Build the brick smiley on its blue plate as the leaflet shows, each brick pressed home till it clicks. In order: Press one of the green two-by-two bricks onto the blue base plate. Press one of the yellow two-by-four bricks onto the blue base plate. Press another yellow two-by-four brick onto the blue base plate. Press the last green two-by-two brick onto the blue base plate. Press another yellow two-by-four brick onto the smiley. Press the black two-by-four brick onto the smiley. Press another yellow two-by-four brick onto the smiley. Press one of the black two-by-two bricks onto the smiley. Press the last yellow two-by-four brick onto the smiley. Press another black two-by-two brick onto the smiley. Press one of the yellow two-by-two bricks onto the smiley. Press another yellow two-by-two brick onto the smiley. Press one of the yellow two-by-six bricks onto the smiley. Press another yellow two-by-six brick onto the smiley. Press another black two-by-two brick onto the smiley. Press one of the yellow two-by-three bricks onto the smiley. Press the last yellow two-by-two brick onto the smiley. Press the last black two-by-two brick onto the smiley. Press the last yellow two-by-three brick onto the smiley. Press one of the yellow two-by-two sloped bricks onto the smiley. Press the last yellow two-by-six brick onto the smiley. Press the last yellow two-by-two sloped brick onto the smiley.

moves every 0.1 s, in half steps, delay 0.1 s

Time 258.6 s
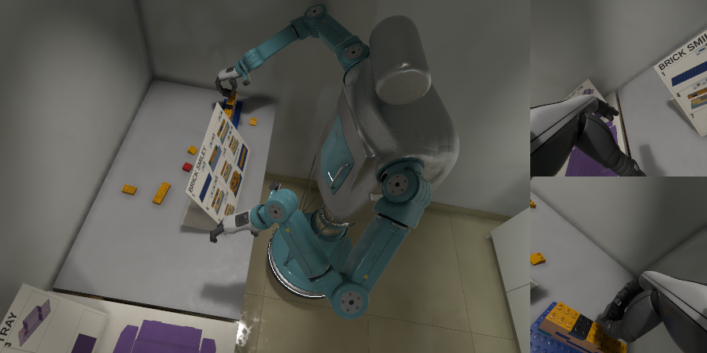C556 R485767537500600500403500525027t515525624i521566625m504567625e568682552 L502729351501600500599499511096t515512623i521394624m504394625e573713307

R523534534500484502500
R511520517
R504506506500498500500
R500500498
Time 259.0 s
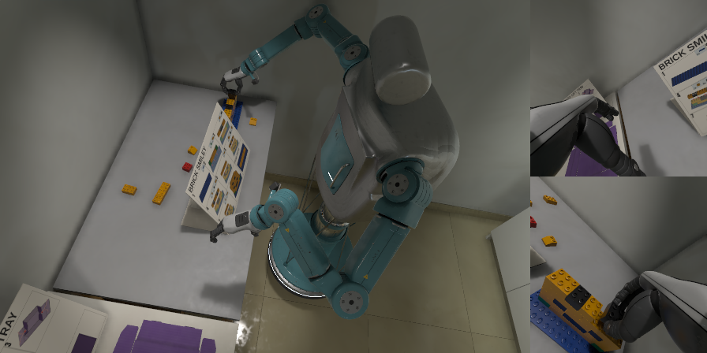C556 R490775546499600500401499512027t515525624i521566625m504567625e571683552 L502729351501600500599499511096t515512623i521394624m504394625e573713307

hold
hold
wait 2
R498500498
hold
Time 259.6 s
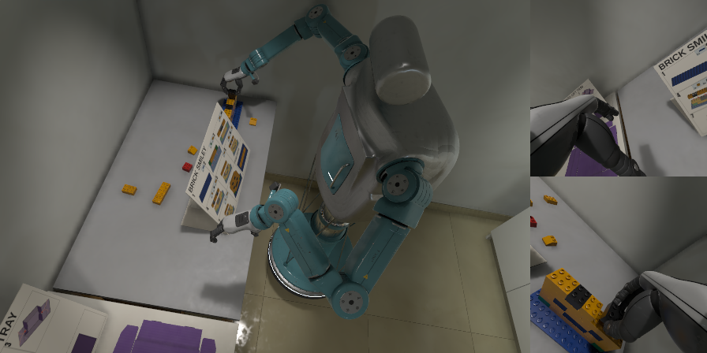C556 R490775545499600500401499512027t515525624i521566625m504567625e571683552 L502729351501600500599499511096t515512623i521394624m504394625e573713307

R498500500
Rt502516496m500496499
hold
hold
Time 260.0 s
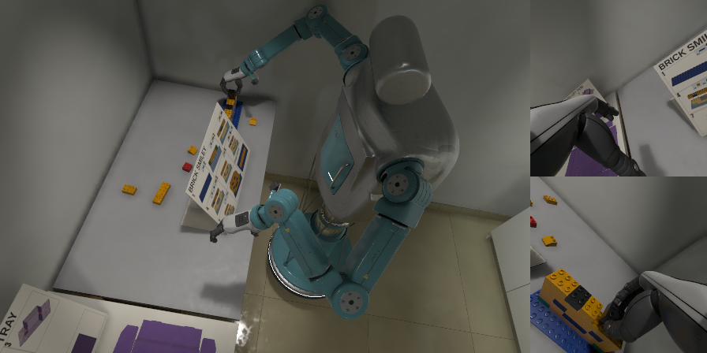C556 R489775545499600500401499512027t515525624i521566625m504567625e570683552 L502729351501600500599499511096t515512623i521394624m504394625e573713307

R500516500498500500500
R498530500
R498530498
R500520496
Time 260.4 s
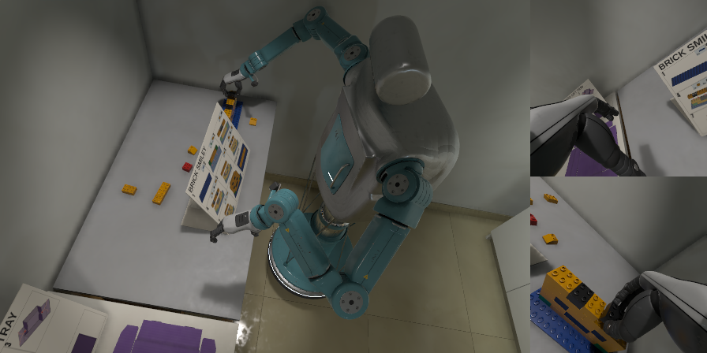C556 R489779545499600499401499512027t515525624i521566625m504567625e569685551 L502729351501600500599499511096t515512623i521394624m504394625e573713307

R500510496
R500506498
hold
hold
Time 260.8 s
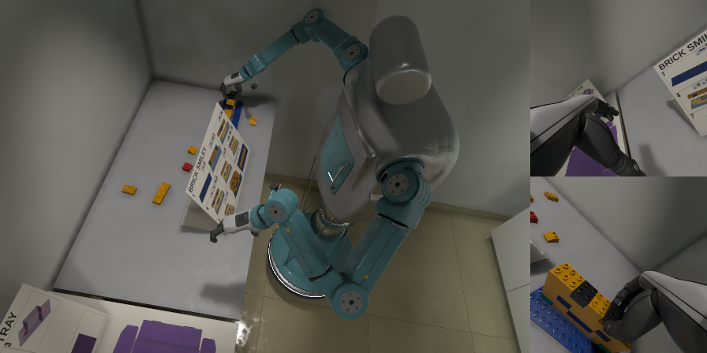C556 R489781545499600499401499512027t515525624i521566625m504567625e568686551 L502729351501600500599499511096t515512623i521394624m504394625e573713307

hold
R500500500500500498500
hold
hold
hold
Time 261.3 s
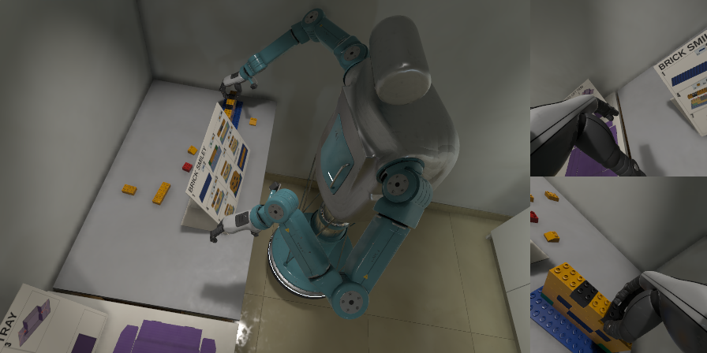C556 R489781545500600499401500512027t515525624i521566625m504567625e568686551 L502729351501600500599499511096t515512623i521394624m504394625e573713307

R502504500t503522493i500485495m500493498
R502508500t503524493i500484495m500492498
R502512500t503525492i499483494
R502514500
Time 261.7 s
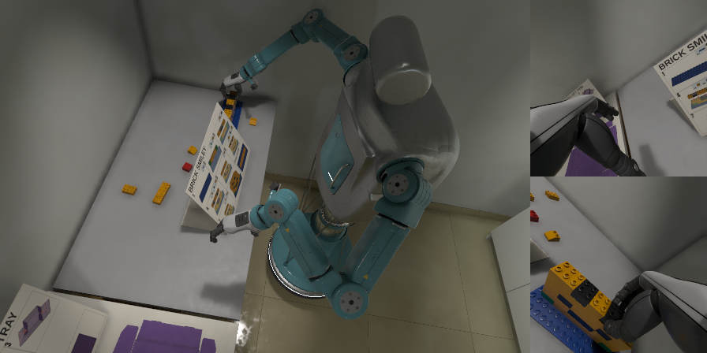C556 R489782545500600499401500512026t515525624i522566625m504567625e568687551 L502729351501600500599499511096t515512623i521394624m504394625e573713307

R502518500
R504520500
Ri500484495
hold
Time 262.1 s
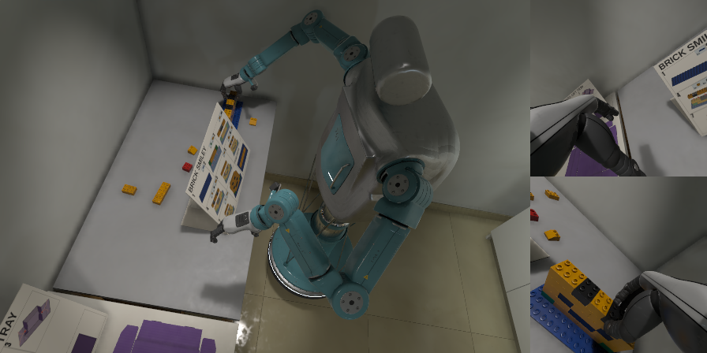C556 R489783545499600499401499512026t515525624i521566625m504566625e567688550 L502729351500600500599499511096t515512623i521394624m504394625e573713307

hold
R502508500t501513497i499492498m500496499
R500502500t499500500i499500500m500499500
R498500500t500499500i499501500m500501500
R500496500t500499500i500502500m500502500
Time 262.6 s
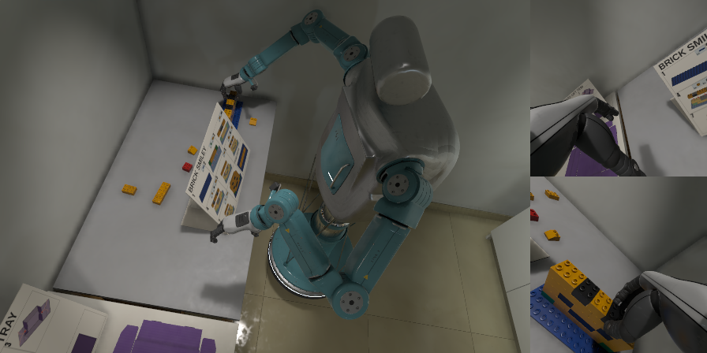C556 R489783545500600499401500512027t515524624i521566625m503567626e567687550 L502730351501600500599499511096t515512623i521394624m504394625e573713307

R500478498500502502500t500499500i500502500m500503500
R498460498500504502500t500498500i500502500m500503500
R498462498500516500500t500492500i500508500m500509500
R496474498500528500500t500491500i500511500m500511500
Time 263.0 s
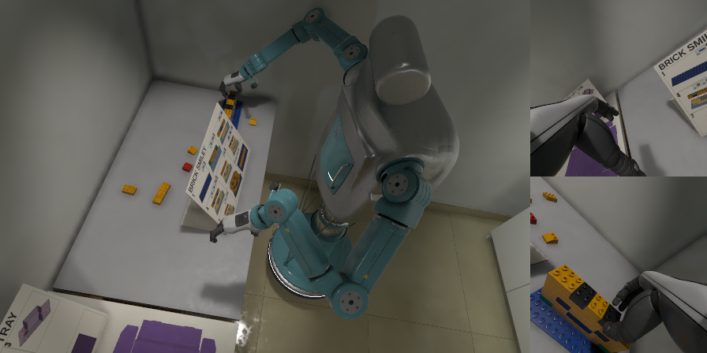C556 R489778544499600499401499513032t515522624i521569625m503570626e569685551 L502729351501600500599499511096t515512623i521394624m504394625e573713307

R494482496500534500500
R492482497500538500500m501504499
R492484495500538500500
R492486495500540500500
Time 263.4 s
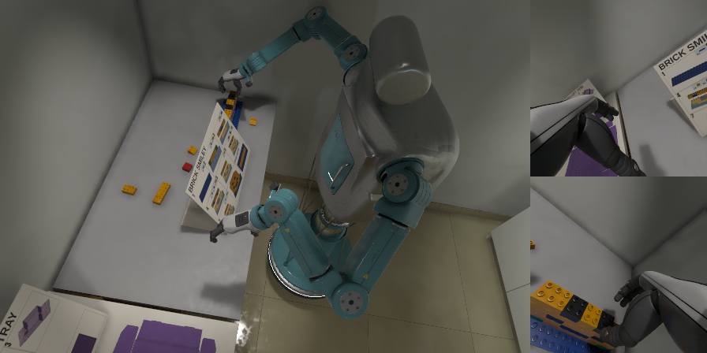C556 R488774544499600499407499536051t515514624i521579625m504580626e569684552 L502729351501600500599499511096t515512623i521394624m504394625e573713307

R491486493500540500500e479504492
R491486493500538500500
R489484493502538500500
R489486493500540498500
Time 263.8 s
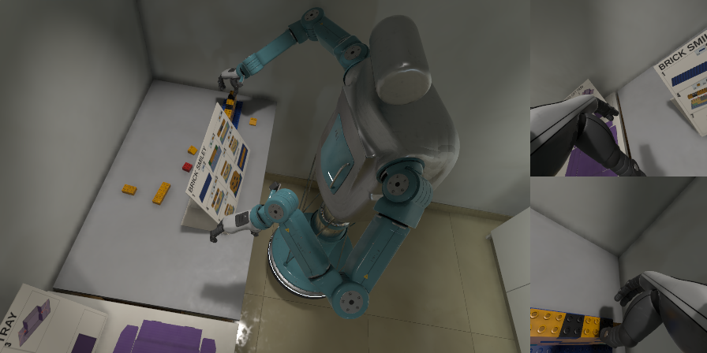C556 R486770543499600499421499561052t515514624i521580625m504580625e566685550 L502729351500600500599499511096t515512623i521394624m504394625e573713307

R489486493500540498500
R490486495500538500500
R487486493502538500500
R487486493500540500500
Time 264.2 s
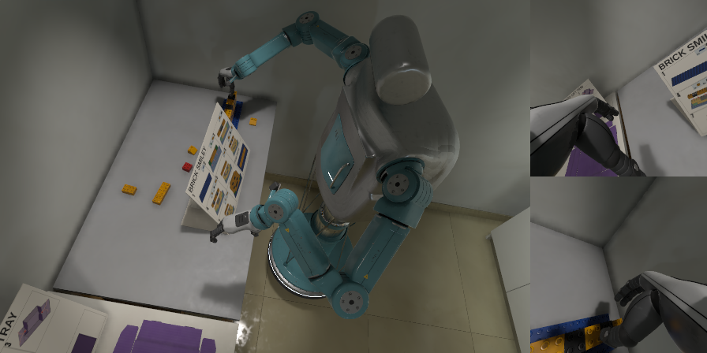C556 R484767541499600500442500581052t515514624i521580625m504580625e560688547 L502730351501600500599499511096t515512623i521394624m504394625e573713307

R487488493500540500500
R489488493500538498500
R489486491500538498500
R489486493500538500500e464506475
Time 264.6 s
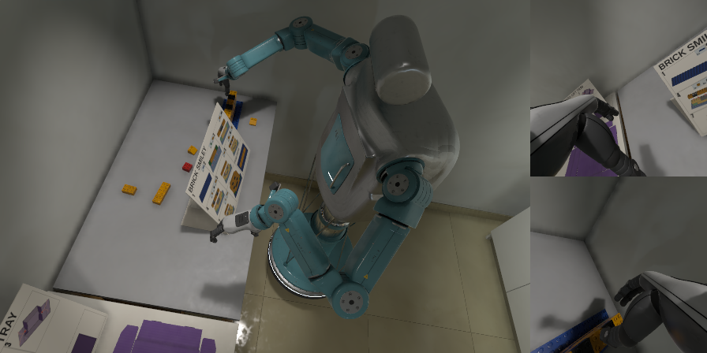C556 R481765540499600500467500595052t515514624i521580625m504580625e554691543 L502729351501600500599499511096t515512623i521394624m504394625e573713307

R487488493502538500500e462504473
R487488493502540500500
R489488493500540498500
R489486493500540500500
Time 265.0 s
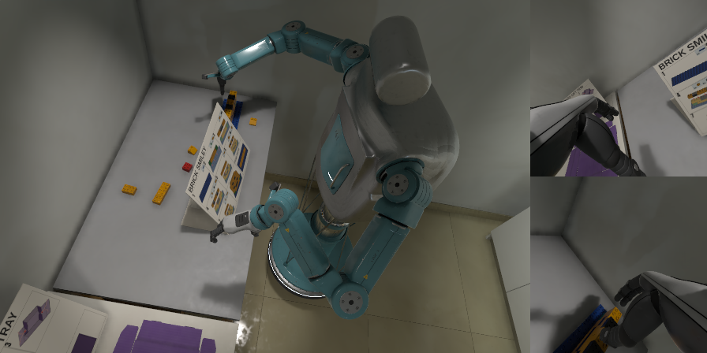C556 R479762538499600500496500600052t515514624i521580625m504580625e546693537 L502730351501600500599499511096t515512623i521394624m504394625e573714307

R489488493500538500500
R487488493500538500500
R490490495500538500500
R490490495500540498500
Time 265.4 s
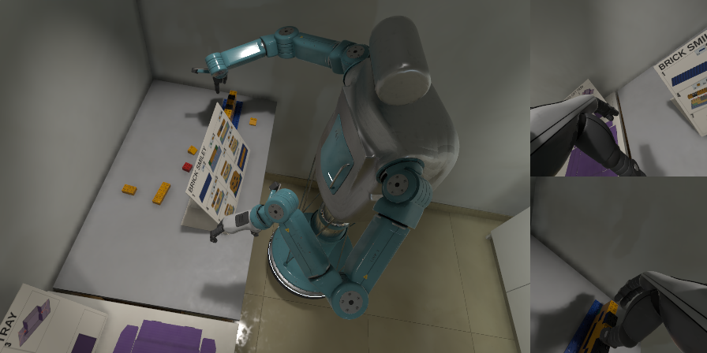C556 R477759537500600500524500597052t515514624i521580625m504580625e539694530 L502729351501600500599499511096t515512623i521394624m504394625e573713307

R492490495500540498500
R489492493500538500500
R492494495502536500500
R494494496502534500500
